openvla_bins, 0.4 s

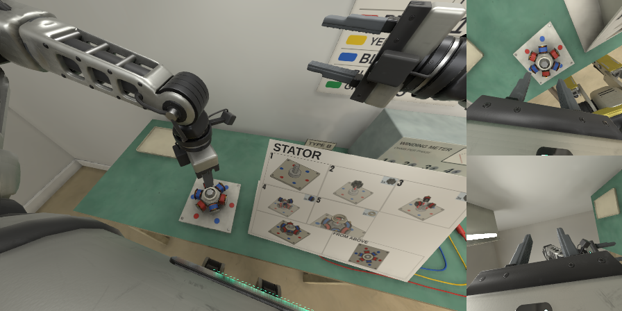R 145 -176 250, -79 -48 39, 0 63 77, 50. L -74 46 397, 0 63 78, 47 69 -56, 52. Base. Head 18 51. Camera 1303, 0 -63 -78

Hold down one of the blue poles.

128 128 128 128 128 128 116 128 125 124 128 128 128 120 128 128 128 128 128
